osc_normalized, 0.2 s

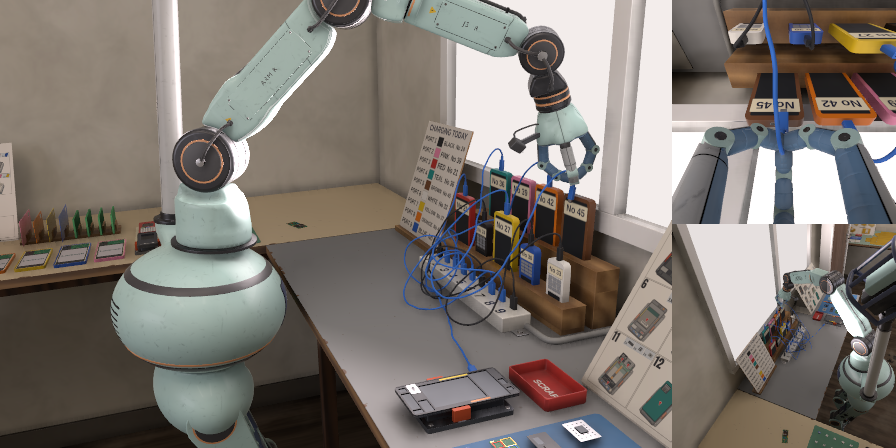R 597 -291 248, 33 -3 -94, 55 82 17, 0, tips 0 -7 132, 4 3 132, -10 6 132. Base. Camera -208 -1157 515, 34 89 -29, 93 -37 -4

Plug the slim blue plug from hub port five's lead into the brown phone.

[0.021, 0.003, 0.099, 0.004, 0.047, 0.000, 1.00, 0.000, 0.000, 0.000, 0.000, 0.000, 0.000, 0.000, 0.000, 0.000, 0.000, 0.000, 0.000]
